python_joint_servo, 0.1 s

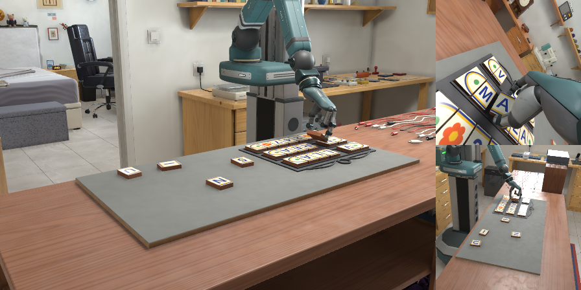R joints -75 46 101 -6 -22, 221 590 59, 23 1 -97, -3 100 0, 34, tips 16 12 124, 15 78 125, 7 45 63. Torso joints 690. Base. Camera 1181 1505 384, -52 -81 -27, -84 55 -1
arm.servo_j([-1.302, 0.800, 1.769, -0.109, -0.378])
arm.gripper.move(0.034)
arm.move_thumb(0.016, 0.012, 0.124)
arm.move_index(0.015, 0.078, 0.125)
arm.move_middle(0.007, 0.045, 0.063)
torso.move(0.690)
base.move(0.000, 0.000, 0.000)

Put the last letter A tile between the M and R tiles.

arm.servo_j([-1.304, 0.817, 1.761, -0.117, -0.376])
arm.gripper.move(0.019)
arm.move_thumb(0.016, 0.020, 0.123)
arm.move_index(0.016, 0.069, 0.124)
base.move(0.000, 0.000, 0.001)
